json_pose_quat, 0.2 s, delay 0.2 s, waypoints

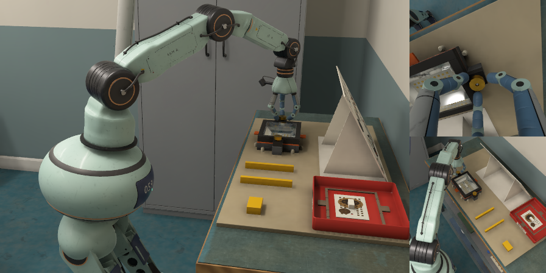R 440 495 78, 1 1 -100, 78 63 1, 37, tips 0 -26 147, 23 13 146, -23 13 146. Base. Camera 509 -1284 617, -19 92 -33, 98 20 1
{"arm": {"position": [0.440, 0.495, 0.078], "rotation": [0.002, 0.431, 0.902, 0.006], "gripper": 0.037, "thumb": [0.000, -0.026, 0.147], "index": [0.023, 0.013, 0.146], "middle": [-0.023, 0.013, 0.146]}, "base": [0.000, 0.000, 0.000]}

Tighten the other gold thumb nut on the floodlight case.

{"arm": {"position": [0.439, 0.495, 0.078], "rotation": [0.002, -0.077, 0.997, 0.005], "gripper": 0.022, "thumb": [0.000, -0.016, 0.147], "index": [0.017, 0.010, 0.146], "middle": [-0.016, 0.010, 0.146]}, "base": [-0.001, 0.000, 0.000]}
